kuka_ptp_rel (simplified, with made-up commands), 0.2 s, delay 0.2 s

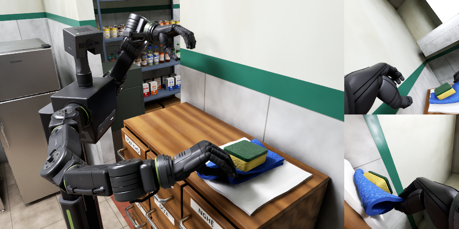R joints 88 64 -53 47 139 -40 -79, 662 -546 58, 89 10 -44, 39 33 86, 0, tips 12 31 105, 18 43 106, 3 36 104, -10 38 102, -24 40 92. L joints 143 -13 -95 53 -102 51 -104, 518 -249 224, 57 -46 -69, -72 13 -68, 40, tips 13 -13 104, 18 -65 105, 3 -66 106, -11 -66 102, -24 -67 92. Torso joints 944. Camera 636 -974 382, -18 88 -44, 98 19 -2

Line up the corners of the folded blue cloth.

R: PTP_REL {A1 -0.90, A2 0.06, A3 0.63, A4 -0.26, A5 0.63, A6 -0.20, A7 -0.93}
R: SET_thumb({thumb_x 2.1, thumb_y 12.4, thumb_z -8.1})
R: SET_index({index_x -0.7, index_y -8.1, index_z -4.0})
R: SET_middle({middle_x 0.9, middle_y -4.7, middle_z -2.2})
L: GRIP(40.0)
